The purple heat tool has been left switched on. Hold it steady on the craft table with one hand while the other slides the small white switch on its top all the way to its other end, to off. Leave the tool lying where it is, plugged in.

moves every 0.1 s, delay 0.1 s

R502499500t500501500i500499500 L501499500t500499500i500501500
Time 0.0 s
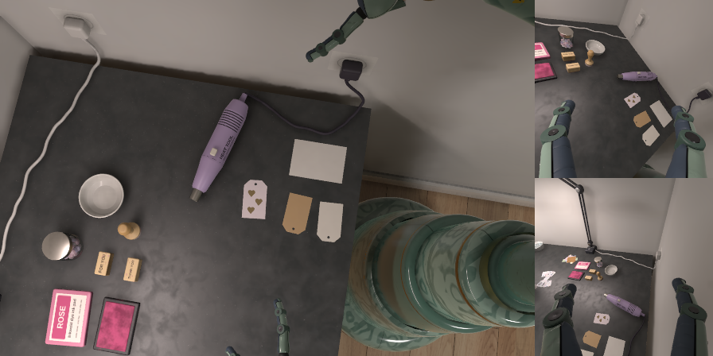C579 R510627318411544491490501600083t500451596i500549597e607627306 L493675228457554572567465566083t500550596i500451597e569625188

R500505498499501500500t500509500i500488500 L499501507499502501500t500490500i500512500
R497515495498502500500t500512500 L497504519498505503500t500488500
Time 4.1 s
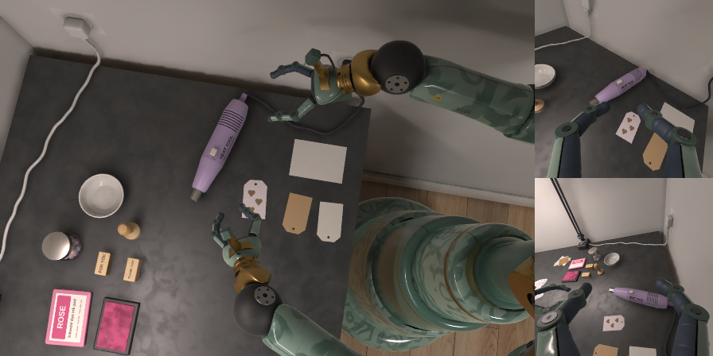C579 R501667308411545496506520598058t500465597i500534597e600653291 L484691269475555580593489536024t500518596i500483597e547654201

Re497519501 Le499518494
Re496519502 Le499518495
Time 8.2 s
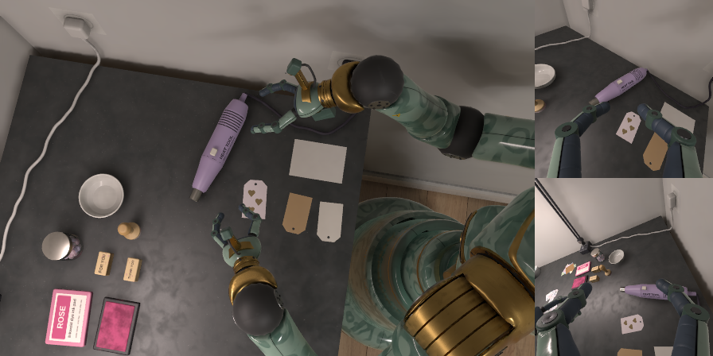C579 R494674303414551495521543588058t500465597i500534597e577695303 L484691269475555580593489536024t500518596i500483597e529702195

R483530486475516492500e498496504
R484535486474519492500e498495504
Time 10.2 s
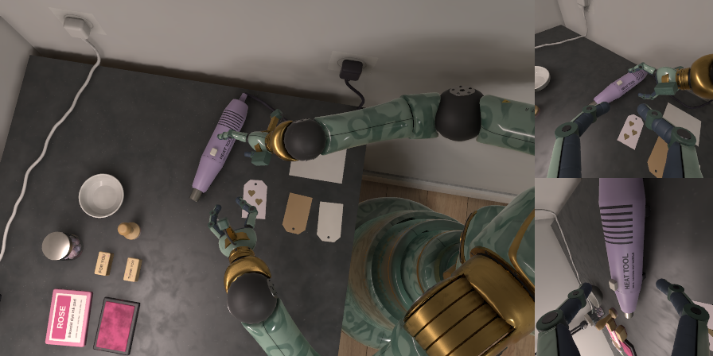C579 R483722304431571513565569470058t500465597i500534597e576690308 L482698276478556580595492531024t500518596i500483597e527703198

L488531533497508505500
L489529533498507504500
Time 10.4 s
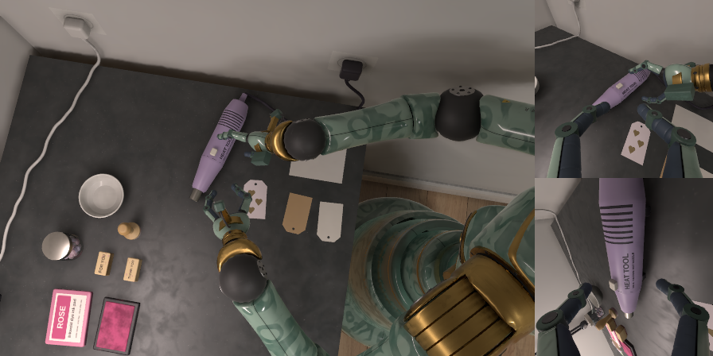C579 R483722304431571513565569470058t500465597i500534597e576690308 L479705283481557580597496526024t500518596i500483597e523704202

L492523527498506503500
R502499500 L495516519499504502500
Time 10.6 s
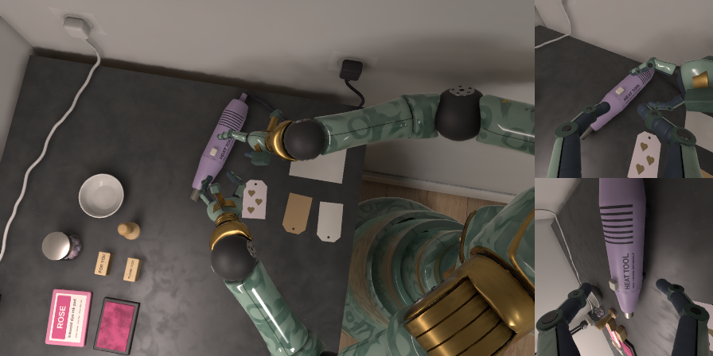C579 R483722304431571513565569470058t500465597i500534597e576690308 L477710289483557580598499522024t500518596i500483597e521705207

L498507509500502502500
L501501502500501501500
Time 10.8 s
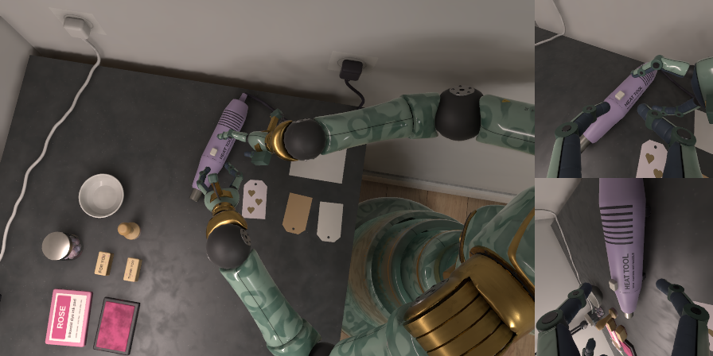C579 R483722304431571513565569470058t500465597i500534597e576690308 L476712292484557580598500520024t500518596i500483597e520705208

L502499500
hold
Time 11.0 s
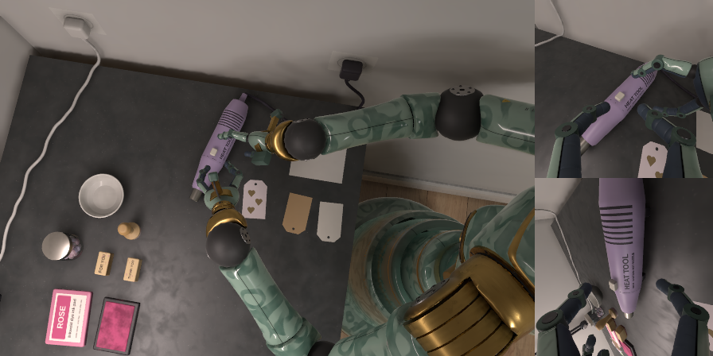C579 R483722304431571513565569470058t500465597i500534597e576690308 L476712292484557580598500519024t500518596i500483597e520705209

R501500501 L501500500
R499505509 L500506503
R498510517e496491505 L500512507
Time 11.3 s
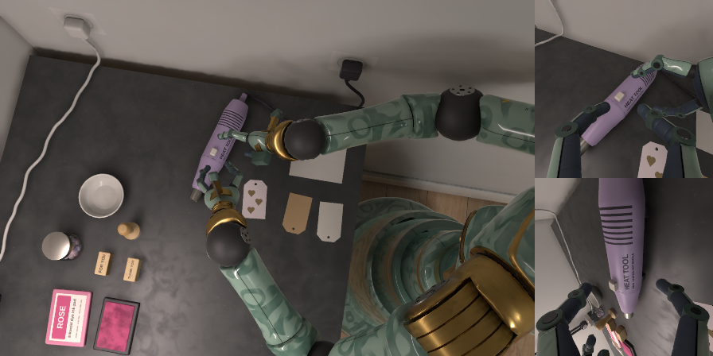C579 R483723305431571513565569470058t500465597i500534597e576689308 L476713292484557580598500519024t500518596i500483597e520705209

R498512521500500501500e495488507 L500515509
R498511521e494488504 L500515509
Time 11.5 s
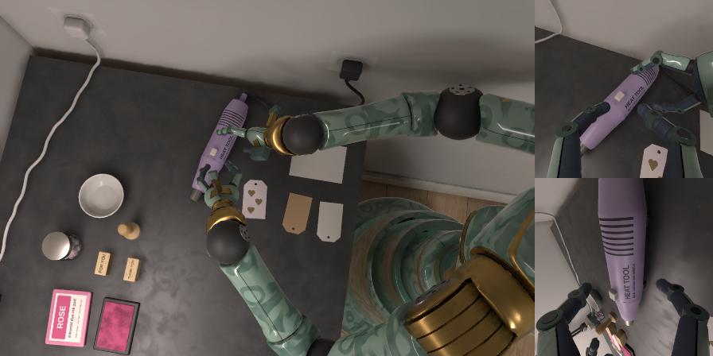C579 R482725309431571513565569470058t500465597i500534597e575687310 L476716294484557580598500519024t500518596i500483597e521706211

R498509517e493492499 L500512508
R499507513 L501509505
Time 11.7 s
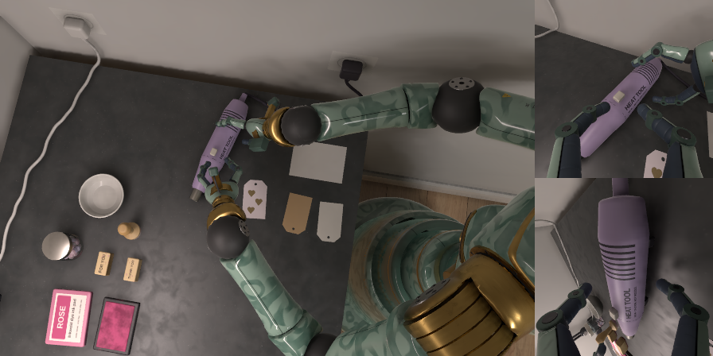C579 R482727313430570513565570470058t500465597i500534597e574686311 L476719295484557580598500519024t500518596i500483597e521706212

R501503507 L501504503
R502500502
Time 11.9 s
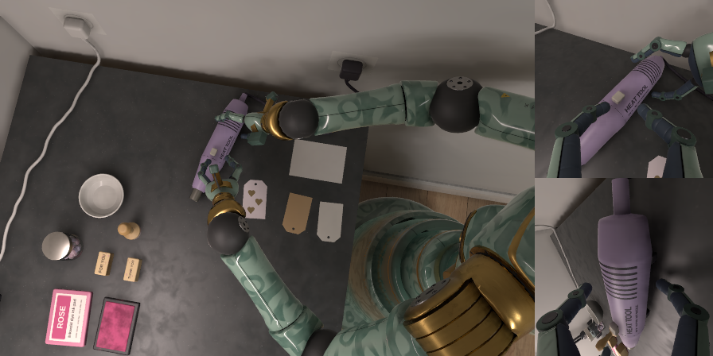C579 R481729316430570513565570470058t500465597i500534597e573685310 L475721297484557580598500519024t500518596i500483597e521707213

R502499500
hold
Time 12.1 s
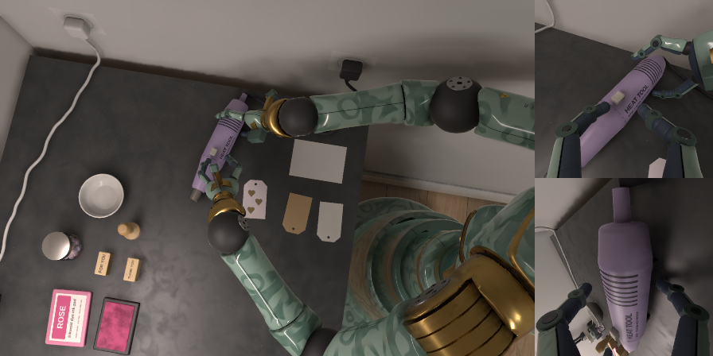C579 R481729316430570513565570470058t500465597i500534597e573685310 L475721297484557580598500519024t500518596i500483597e521707213

Rt500506500i500495500
hold
hold
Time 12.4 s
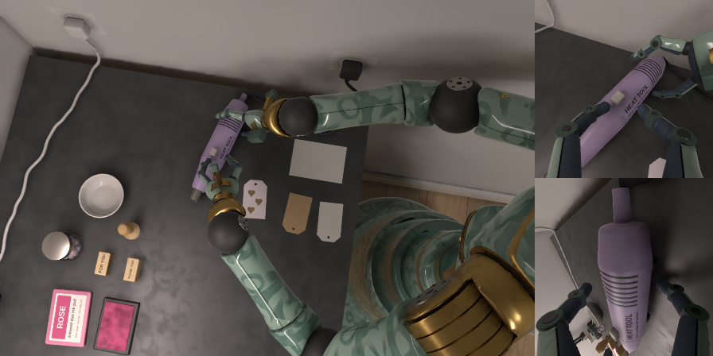C579 R481730316430570513565570470057t500466597i500534597e573685310 L475721297484557580598500519024t500518596i500483597e521707213

Ri500495500
Ri500495500
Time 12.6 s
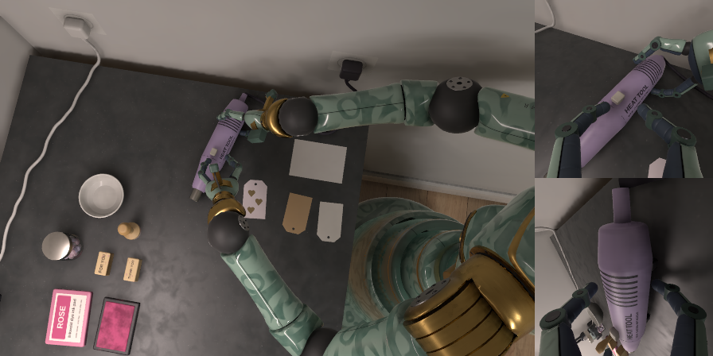C579 R481730316430570513565570470048t500471597i500530597e573685310 L475721297484557580598500519024t500518596i500483597e521707213

Ri500495500
Rt500502500i500495500
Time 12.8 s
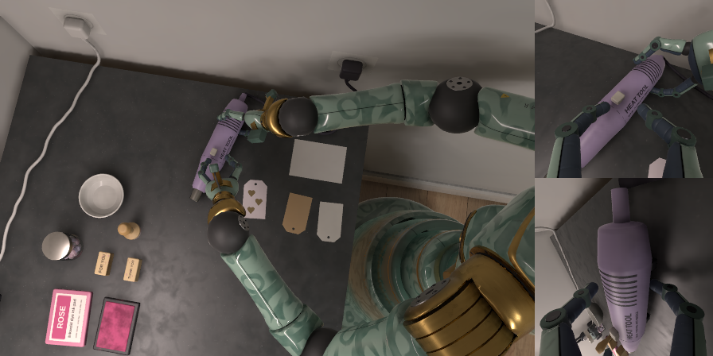C579 R481730316430570513565570470046t500471597i500528597e573685310 L475721297484557580598500519024t500518596i500483597e521707213

Rt500503500i500500499
Rt500505500i500501500
